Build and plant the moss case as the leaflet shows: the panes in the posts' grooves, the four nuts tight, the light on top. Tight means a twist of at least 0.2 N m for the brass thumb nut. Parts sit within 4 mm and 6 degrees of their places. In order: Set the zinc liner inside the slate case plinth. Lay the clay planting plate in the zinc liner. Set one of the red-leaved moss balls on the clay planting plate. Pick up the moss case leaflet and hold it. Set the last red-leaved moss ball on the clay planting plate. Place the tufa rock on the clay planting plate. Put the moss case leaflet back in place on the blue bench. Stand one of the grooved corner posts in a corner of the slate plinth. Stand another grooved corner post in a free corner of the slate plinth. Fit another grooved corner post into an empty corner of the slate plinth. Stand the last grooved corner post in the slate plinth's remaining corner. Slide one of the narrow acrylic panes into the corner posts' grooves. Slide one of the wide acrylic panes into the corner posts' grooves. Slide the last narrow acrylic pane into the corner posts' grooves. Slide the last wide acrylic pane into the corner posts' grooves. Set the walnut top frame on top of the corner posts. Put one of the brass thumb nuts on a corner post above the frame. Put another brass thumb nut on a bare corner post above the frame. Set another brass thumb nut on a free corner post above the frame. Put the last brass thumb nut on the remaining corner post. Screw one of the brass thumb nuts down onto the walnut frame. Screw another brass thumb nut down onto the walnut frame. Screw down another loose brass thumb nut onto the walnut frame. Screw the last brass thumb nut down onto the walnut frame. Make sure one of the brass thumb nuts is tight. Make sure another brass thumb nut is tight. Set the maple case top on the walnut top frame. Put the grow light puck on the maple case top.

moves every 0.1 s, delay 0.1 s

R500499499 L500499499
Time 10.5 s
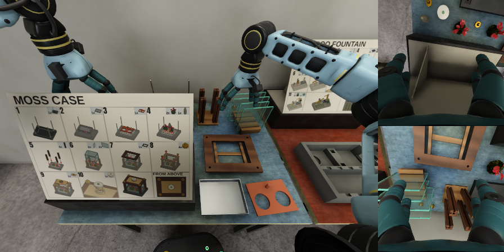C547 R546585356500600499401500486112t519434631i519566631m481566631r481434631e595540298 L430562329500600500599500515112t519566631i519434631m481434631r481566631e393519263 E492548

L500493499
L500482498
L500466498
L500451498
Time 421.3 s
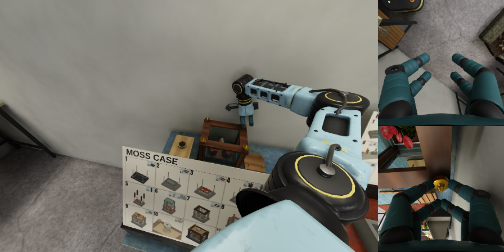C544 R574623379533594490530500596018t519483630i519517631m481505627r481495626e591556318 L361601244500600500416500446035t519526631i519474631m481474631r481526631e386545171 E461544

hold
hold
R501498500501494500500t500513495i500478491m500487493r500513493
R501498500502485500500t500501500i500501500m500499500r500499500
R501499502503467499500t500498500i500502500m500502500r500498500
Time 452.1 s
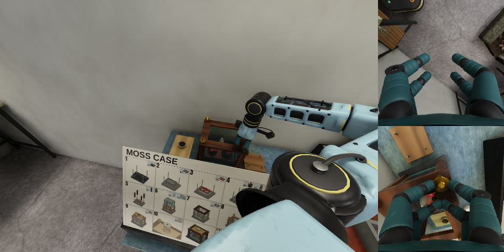C544 R558625347500600500438500422018t518483630i519518631m481505626r481495626e607550292 L361601244500600500416500446035t519526631i519474631m481474631r481526631e386545172 E461544

R512499503500577500500e502500495
R513499501500577500500e503500493
R513499498500577500500e502500493
R512499496500577500500e503499491
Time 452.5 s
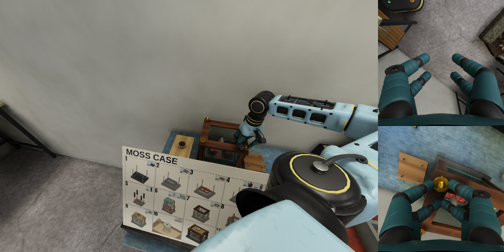C544 R562624349500600500400500497018t518483630i519518631m481505626r481495626e607550290 L361601244500600500416500446035t519526631i519474631m481474631r481526631e386545172 E461544

R511499493500576500500e503499490
R510499491500576500500e503499489
R508499489500577500500e503499488
R506499488500577500500e503499488
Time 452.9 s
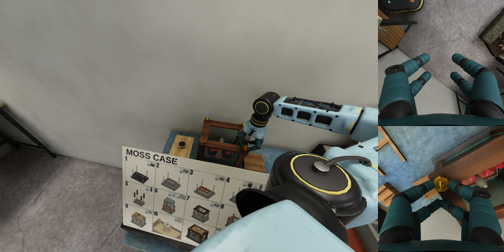C544 R565625348500600500432500573018t518483630i519518631m481505626r481495626e608550287 L361601244500600500416500446035t519526631i519474631m481474631r481526631e386545172 E461544

R503499487500577501500e502499489
R500499487500577501500e502499490
R497499487500577501500e502501491
R495499488500577501500
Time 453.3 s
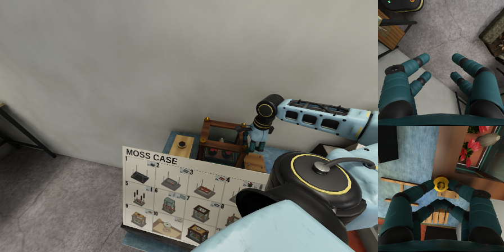C544 R567625344500600500511500599018t518483630i519518631m481505626r481495626e609549283 L361601244500600500416500446035t519526631i519474631m481474631r481526631e386545172 E461544

R493499490500577500500
R491499492500577500500e501501499
R489499494500577501500e499503503
R489499496500577501500e500505503
